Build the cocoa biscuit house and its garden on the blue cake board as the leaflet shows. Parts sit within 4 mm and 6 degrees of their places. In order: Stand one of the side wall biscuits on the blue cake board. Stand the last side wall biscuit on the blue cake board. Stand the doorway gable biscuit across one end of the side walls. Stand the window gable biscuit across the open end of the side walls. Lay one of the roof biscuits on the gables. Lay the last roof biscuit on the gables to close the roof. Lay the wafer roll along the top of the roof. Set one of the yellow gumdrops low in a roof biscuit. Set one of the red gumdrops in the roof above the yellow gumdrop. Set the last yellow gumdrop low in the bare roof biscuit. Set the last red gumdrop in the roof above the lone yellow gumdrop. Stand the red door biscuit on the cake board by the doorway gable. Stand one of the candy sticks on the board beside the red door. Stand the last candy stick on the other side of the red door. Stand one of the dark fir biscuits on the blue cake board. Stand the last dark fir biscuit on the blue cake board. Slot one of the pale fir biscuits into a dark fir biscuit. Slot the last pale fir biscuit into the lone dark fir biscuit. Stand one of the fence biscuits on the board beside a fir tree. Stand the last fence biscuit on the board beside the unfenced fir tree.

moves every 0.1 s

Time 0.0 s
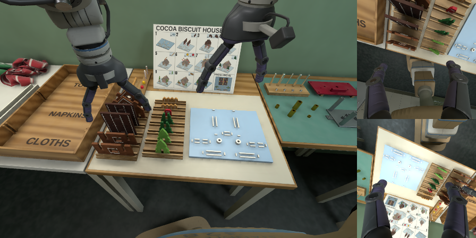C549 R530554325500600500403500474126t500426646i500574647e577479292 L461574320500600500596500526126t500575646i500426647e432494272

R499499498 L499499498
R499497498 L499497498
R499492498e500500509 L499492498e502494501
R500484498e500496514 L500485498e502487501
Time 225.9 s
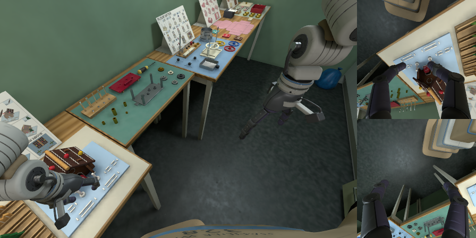C549 R561590320500600500407500463123t500430646i500570647e609507302 L428626285496598518415506447047t500532646i500469647e382530267

L448508473490486490500
L448505472489485490500e457504433
L448503472488485491500e469508437
L448502473488484491500
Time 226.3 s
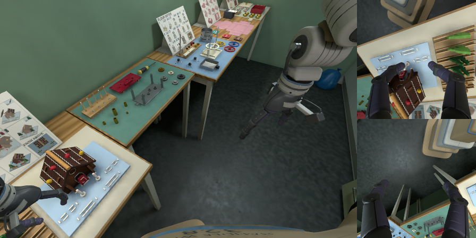C549 R562590320500600500407500463123t500430646i500570647e610508302 L405629272510600502431508428050t500534646i500467647e364533239

L447501472487484492500
L449500473489487494500
L451502472490490496500
L456507474494494498500
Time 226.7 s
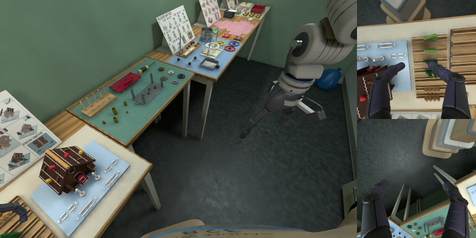C549 R562590321500600500407500463123t500430646i500570647e610507302 L386629262521597490446503416050t500534646i500467647e360536222

L465513478497497500500
L478517484
L491517492
L499510497
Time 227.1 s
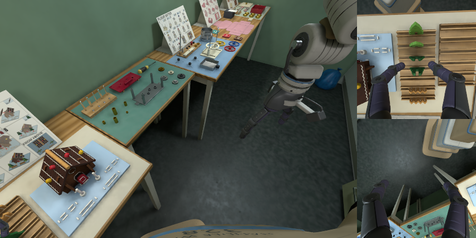C549 R562590321500600500407500463123t500430646i500570647e610507302 L373636254523596487450500414050t500534646i500467647e360539218

L501503499
hold
hold
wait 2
L502498499
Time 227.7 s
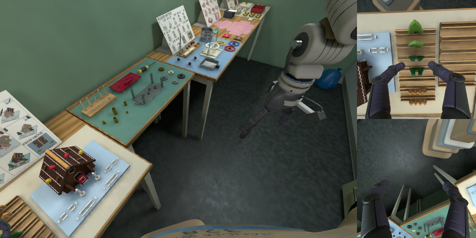C549 R562590321500600500407500463123t500430646i500570647e610507302 L373638254522597487449500414050t500534646i500467647e360539218

L503498500
hold
hold
hold
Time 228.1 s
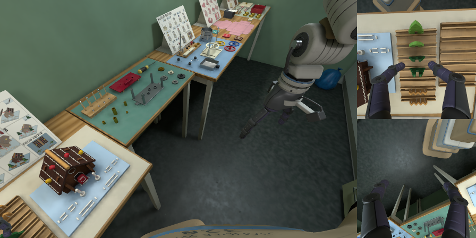C549 R562590321500600500407500463123t500430646i500570647e610507302 L374637254522597487449500414050t500534646i500467647e360539219

L501509498
L502521498
L503527497
L503526497
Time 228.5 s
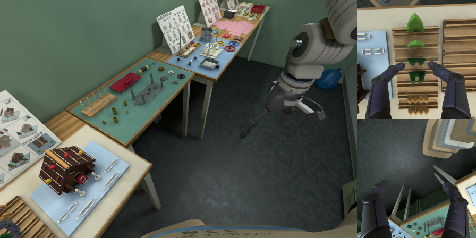C549 R562590321500600500407500463123t500430646i500570647e610507302 L374646253522597486449500414050t500534646i500467647e360542222

L503520498
L503514498
L502506498
L501501499
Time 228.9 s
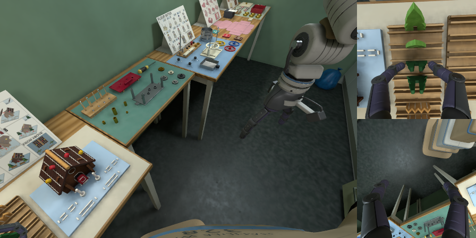C549 R562590321500600500407500463123t500430646i500570647e610507302 L375652253522597487449500414050t500534646i500467647e361544224

hold
hold
Lt500488500i500512500
hold
Lt500488500i500512500
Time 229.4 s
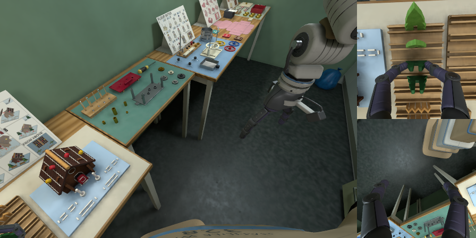C549 R562590321500600500407500463123t500430646i500570647e610507302 L375652253522597487449500414032t500524646i500475647e361544224

Lt500498499i500504499
Lt500496498i500509497
Lt500492497i500514495
L501492499t500491497
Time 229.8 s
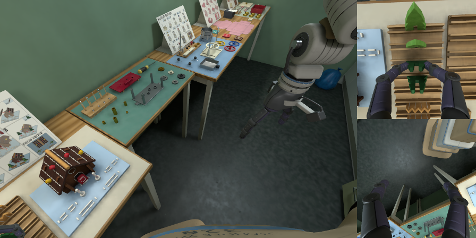C549 R562590321500600500407500463123t500430646i500570647e610507302 L375652253522597487449500414030t500524646i500477646e361544224

L501480500t500490497i500514496
L507469506
L517463516
L527465528
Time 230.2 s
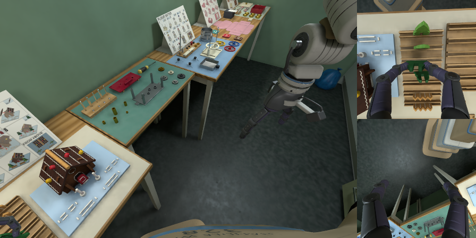C549 R562590321500600500407500463123t500430646i500570647e610507302 L379639258522597488450500414030t500523645i500477646e360541222

L535472538
L540479545
L542483548
L541486548500501499500
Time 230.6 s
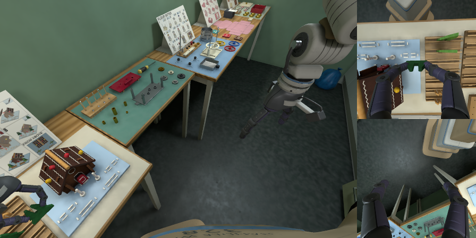C549 R562590321500600500407500463123t500430646i500570647e610507302 L393632275522597487449500414030t500523645i500477646e364538239

L539488547
L539489547
L539490550
L538492551
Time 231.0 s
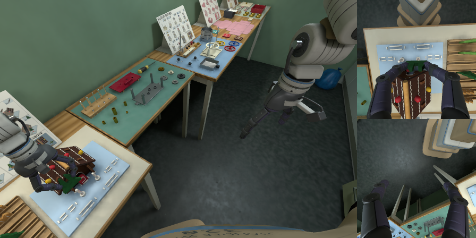C549 R562590320500600500407500463123t500430646i500570647e610507302 L411627298522597486449500414030t500523645i500477646e375537259

L537495551
L534502550e553501544
L529513546
L521526537
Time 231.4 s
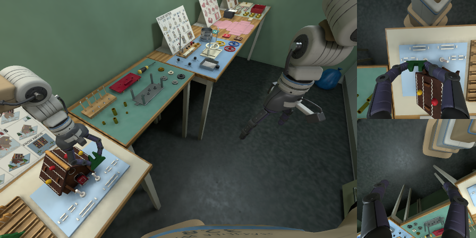C549 R562591320500600500407500463123t500430646i500570647e610507302 L424632319523596486449499414030t500523645i500477646e397539277

L513540523
L505540512
L500533504
L498521500
